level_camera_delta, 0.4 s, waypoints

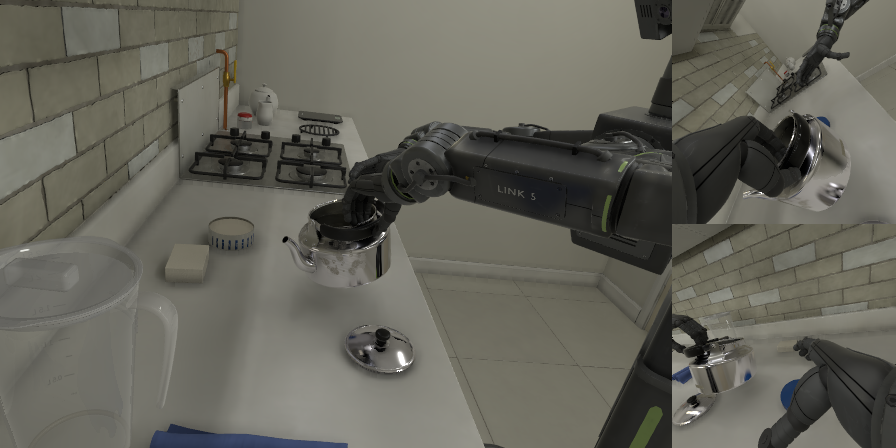R 142 307 913, -5 57 -82, -100 -10 -1, 81, tips 13 -31 89, 18 110 90, 3 111 90, -11 111 88, -26 105 70. L 89 283 652, -10 97 21, 45 23 -86, 17, tips 16 -25 103, 14 -56 105, 4 -54 106, -10 -53 101, -23 -51 92. Camera 1366, 5 40 91, 99 -12 0

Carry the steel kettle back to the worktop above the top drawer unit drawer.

R500500500t500500500i500499500m500500500r500500500l500500500 L447500449500442501485t499466482i503525488m500515492r500502500l500500500
